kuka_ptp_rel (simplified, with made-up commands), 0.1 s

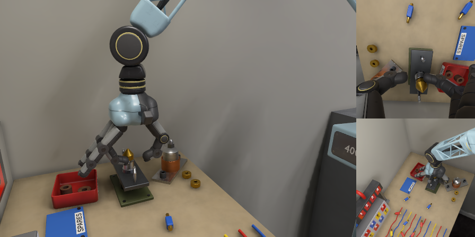R joints 42 33 22 111 -18 39 -19, 616 -257 83, 0 0 -100, 99 16 0, 35, tips 0 -30 158, 30 125 157, 0 28 160, -30 120 161. Torso joints 502. Camera 666 325 368, -25 -92 -29, -97 26 0

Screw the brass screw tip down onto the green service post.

PTP_REL {A1 0.72, A2 0.44, A3 -0.06, A4 -0.92, A5 0.08, A6 0.45, A7 -1.02}
GRIP(34.5)
